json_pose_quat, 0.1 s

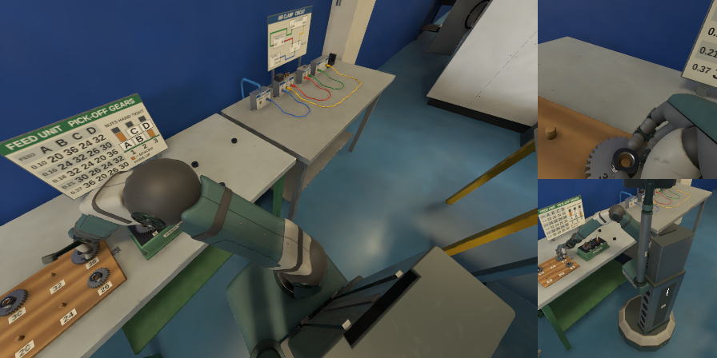R 469 547 860, -15 46 -87, 95 30 0, 14, tips 17 26 107, 17 68 108, 6 44 74. Base. Camera 4 133 1462, 53 -33 -78, -53 -85 0
{"arm": {"position": [0.469, 0.547, 0.860], "rotation": [0.202, -0.572, -0.781, -0.148], "gripper": 0.014, "thumb": [0.017, 0.026, 0.107], "index": [0.017, 0.068, 0.108], "middle": [0.006, 0.044, 0.074]}, "base": [0.000, 0.000, 0.000]}

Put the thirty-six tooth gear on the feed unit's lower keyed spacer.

{"arm": {"position": [0.469, 0.547, 0.861], "rotation": [0.203, -0.572, -0.781, -0.148], "gripper": 0.011, "thumb": [0.017, 0.029, 0.105], "index": [0.018, 0.061, 0.106], "middle": [0.006, 0.044, 0.073]}}
